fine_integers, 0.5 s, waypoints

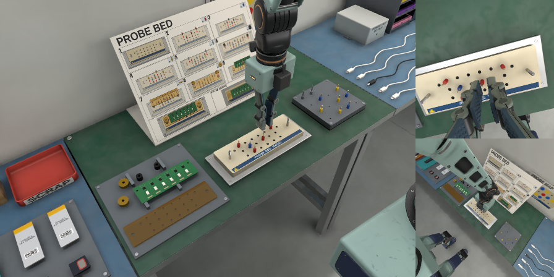R 470 -8 93, 0 0 -100, 6 -100 0, 12. Base. Camera -8 411 690, 61 -32 -72, -51 -86 -5
47000,-795,9296,31384,1018,-33,1168,0,0,0

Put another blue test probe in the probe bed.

50295,-20892,9148,31423,902,-55,1967,-7,3,0
